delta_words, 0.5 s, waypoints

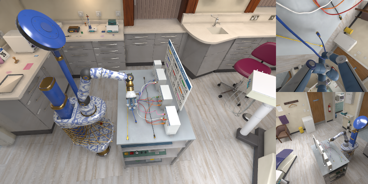R -34 918 616, 9 71 -70, 11 -71 -70, 13, tips 0 28 103, 7 3 146, -6 3 146. Base. Camera 1968, 1 75 66, 100 -2 0

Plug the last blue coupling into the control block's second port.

R right 0 close 2t500500499i498500499m501500500 B500500500
